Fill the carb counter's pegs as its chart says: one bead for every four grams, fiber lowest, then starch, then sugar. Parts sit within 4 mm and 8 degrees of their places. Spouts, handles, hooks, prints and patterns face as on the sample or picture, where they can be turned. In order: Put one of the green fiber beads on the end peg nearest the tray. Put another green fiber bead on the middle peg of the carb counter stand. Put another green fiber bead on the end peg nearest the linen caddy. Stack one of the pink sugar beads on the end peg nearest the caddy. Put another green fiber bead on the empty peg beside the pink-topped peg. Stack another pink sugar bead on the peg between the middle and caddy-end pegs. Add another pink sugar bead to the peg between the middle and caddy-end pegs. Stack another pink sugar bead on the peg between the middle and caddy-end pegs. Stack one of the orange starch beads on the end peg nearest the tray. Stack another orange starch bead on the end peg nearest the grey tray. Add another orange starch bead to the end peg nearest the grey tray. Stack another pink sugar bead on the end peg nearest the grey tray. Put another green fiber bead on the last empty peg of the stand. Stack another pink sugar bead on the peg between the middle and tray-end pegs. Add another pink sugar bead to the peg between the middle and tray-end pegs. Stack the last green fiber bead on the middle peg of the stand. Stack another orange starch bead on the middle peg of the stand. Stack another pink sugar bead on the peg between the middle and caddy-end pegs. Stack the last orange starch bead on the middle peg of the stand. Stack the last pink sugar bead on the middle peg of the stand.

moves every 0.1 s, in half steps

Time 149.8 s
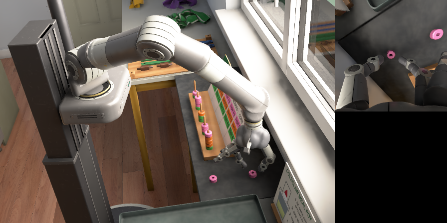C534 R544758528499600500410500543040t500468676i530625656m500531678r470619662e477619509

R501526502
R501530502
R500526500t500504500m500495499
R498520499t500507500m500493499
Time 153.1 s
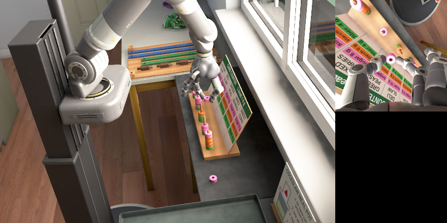C534 R510731609500600499424500565023t500475675i530596676m500522677r470594676e475590553

R471506602
R471508596
R473510587502500499500
R480510562e515518537
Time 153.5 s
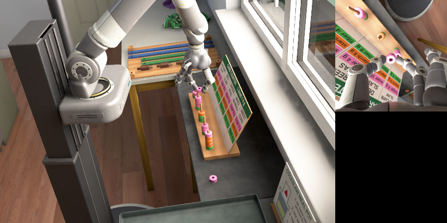C534 R504733630500600499424500565023t500475675i530596676m500522677r470594676e479593567

R489506536e510512520
R494502516e506506507
R497500505
hold
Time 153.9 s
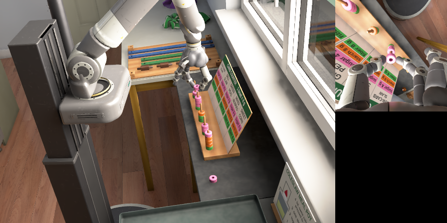C534 R502734635500600499424500565023t500475675i530596676m500522677r470594676e481595570

R500500500
hold
hold
R501508502
R501518502
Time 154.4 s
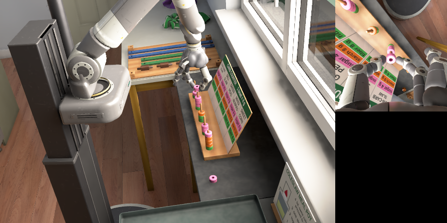C534 R502736636500600500424500565023t500475675i530596676m500522677r470594676e481595570

R501522502
R500524500
R499526498
R500526500t500504499m500495499
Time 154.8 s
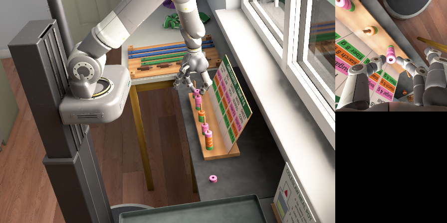C534 R502741636500600500424500565023t500475675i530596676m500522677r470594676e484598572

R500522500t500501500m500498500
R500516500t500499500m500501500
R500508500t500498500m500502500
Rt500496500m500503500
